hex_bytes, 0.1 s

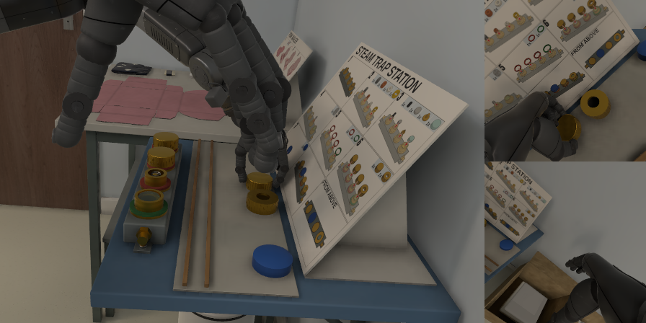R -37 104 260, 0 100 0, 99 0 12, 96, tips 15 -12 123, 21 106 124, 4 106 125, -13 107 122, -28 104 102. L 73 363 737, -1 100 0, -99 -1 10, 29, tips 15 -17 124, 15 -77 125, 6 -43 74, -10 -40 66, -22 -39 59. Base. Camera 386, 5 41 91, 99 -11 0

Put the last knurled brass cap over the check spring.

8008008008008008000008008008008008008008008008008008008008008008008058037E9800800800E168027A57F380084D7F38008007E68018027E080A8007D9800800800
